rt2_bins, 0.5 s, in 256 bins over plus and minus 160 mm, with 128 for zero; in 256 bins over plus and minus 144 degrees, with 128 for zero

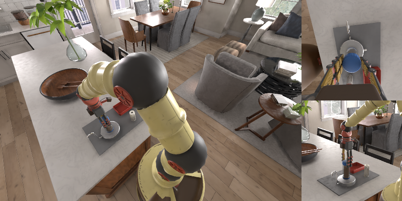R 502 71 171, 0 0 -100, 99 -12 0, 56. Camera 29 137 837, 43 -47 -77, -73 -68 0

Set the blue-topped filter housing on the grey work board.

0 127 128 131 128 128 170 165
